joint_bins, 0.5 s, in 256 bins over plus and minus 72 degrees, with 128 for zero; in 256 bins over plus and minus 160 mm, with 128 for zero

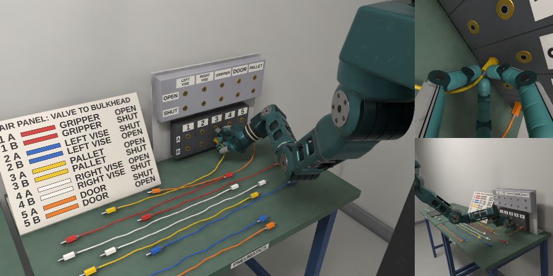R joints 24 35 61 45 -88 16, 688 -120 51, 81 8 -58, 37 -84 41, 10, tips 0 -13 152, 11 6 152, -12 7 152. Torso joints 705. Base. Camera -265 531 739, 74 -46 -50, -50 -86 5

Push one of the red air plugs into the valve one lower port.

129 107 175 126 117 153 88 128 112 128 144 137 129 114 136 128 128 128 128 128
